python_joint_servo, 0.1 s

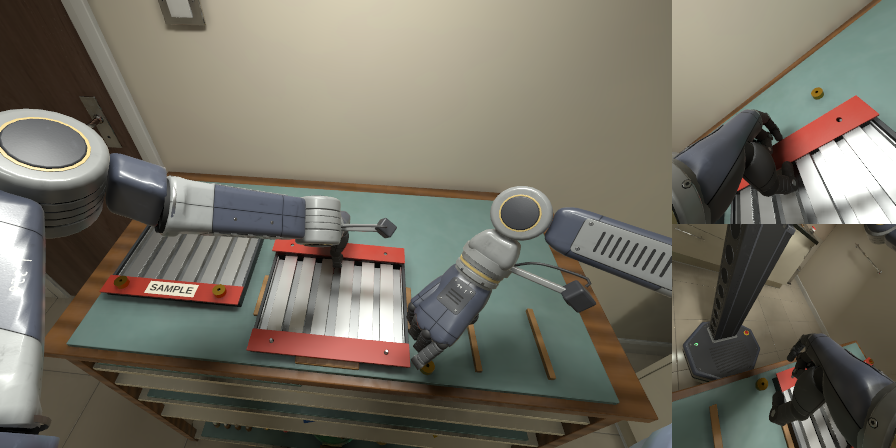R joints 65 86 -97 110 121 -79 -84, 311 -179 960, 0 0 -100, -56 83 0, 33, tips 15 13 109, 15 80 110, 6 43 74, -10 40 66, -22 39 59. L joints 3 98 -122 80 62 -47 88, 555 -52 907, -1 -5 -100, -98 17 0, 22, tips 16 -21 107, 17 -71 108, 6 -45 62, -10 -43 56, -22 -42 51. Torso joints 593. Base. Camera 114 -8 1455, 69 -5 -72, -8 -100 0
right.servo_j([1.133, 1.499, -1.698, 1.916, 2.106, -1.379, -1.473])
right.gripper.move(0.033)
right.move_thumb(0.015, 0.013, 0.109)
right.move_index(0.015, 0.080, 0.110)
right.move_middle(0.006, 0.043, 0.074)
right.move_ring(-0.010, 0.040, 0.066)
right.move_little(-0.022, 0.039, 0.059)
left.servo_j([0.055, 1.715, -2.131, 1.394, 1.075, -0.818, 1.539])
left.gripper.move(0.022)
left.move_thumb(0.016, -0.021, 0.107)
left.move_index(0.017, -0.071, 0.108)
left.move_middle(0.006, -0.045, 0.062)
left.move_ring(-0.010, -0.043, 0.056)
left.move_little(-0.022, -0.042, 0.051)
torso.move(0.593)
base.move(0.000, 0.000, 0.000)

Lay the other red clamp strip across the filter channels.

right.gripper.move(0.034)
right.move_index(0.015, 0.081, 0.111)
right.move_little(-0.021, 0.039, 0.059)
left.servo_j([0.058, 1.711, -2.130, 1.394, 1.071, -0.818, 1.549])
left.gripper.move(0.007)
left.move_thumb(0.016, -0.028, 0.105)
left.move_index(0.018, -0.063, 0.106)
left.move_ring(-0.011, -0.043, 0.056)
left.move_little(-0.021, -0.042, 0.051)
